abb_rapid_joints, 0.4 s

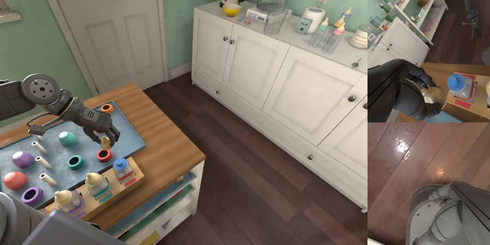R joints 1 27 -72 35 -27 11 -128, 181 -241 402, 47 69 -56, -40 -40 -83, 81, tips 13 -10 103, 18 89 104, 3 90 105, -11 90 102, -24 88 86. L joints 89 105 -98 123 116 -61 -61, 329 361 934, 1 1 -100, -36 93 1, 23, tips 12 -21 104, 20 -57 106, 5 -57 106, -9 -35 47, -18 -35 43. Torso joints 697. Base. Head 22 48. Camera 124 31 1366, 62 25 -74, 38 -93 0
T_ROB_R: MoveAbsJ [0.5,26.7,-72.5,35.0,-26.8,11.3,-128.5], vmax, fine, tool0;
T_ROB_R: g_MoveTo 80.6;
T_ROB_R: Set_thumb [12.6,-10.4,103.3];
T_ROB_R: Set_index [17.7,89.0,104.3];
T_ROB_R: Set_middle [3.3,89.6,105.3];
T_ROB_R: Set_ring [-10.5,89.9,102.2];
T_ROB_R: Set_little [-23.7,87.9,85.7];
T_ROB_L: MoveAbsJ [88.9,104.7,-98.0,122.5,116.4,-60.6,-61.1], vmax, fine, tool0;
T_ROB_L: g_MoveTo 23.4;
T_ROB_L: Set_thumb [12.1,-20.9,104.3];
T_ROB_L: Set_index [20.2,-56.6,105.6];
T_ROB_L: Set_middle [5.1,-57.1,105.5];
T_ROB_L: Set_ring [-8.7,-35.2,47.3];
T_ROB_L: Set_little [-18.2,-35.3,43.2];
Set_torso [697.2];
Set_base [0.0,0.0,0.0];
Set_head [22.1,48.0];

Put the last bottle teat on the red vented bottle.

T_ROB_R: MoveAbsJ [0.5,26.7,-72.5,35.0,-26.8,11.2,-128.5], vmax, fine, tool0;
T_ROB_R: Set_thumb [12.5,-10.3,103.3];
T_ROB_R: Set_index [17.8,89.0,104.3];
T_ROB_L: MoveAbsJ [87.3,103.1,-98.5,129.0,116.7,-61.3,-65.0], vmax, fine, tool0;
T_ROB_L: g_MoveTo 8.6;
T_ROB_L: Set_thumb [13.7,-32.7,101.5];
T_ROB_L: Set_index [19.2,-50.6,104.2];
T_ROB_L: Set_middle [5.0,-50.2,103.3];
T_ROB_L: Set_ring [-8.8,-35.4,47.1];
T_ROB_L: Set_little [-17.8,-35.3,43.1];
Set_head [22.2,48.0];
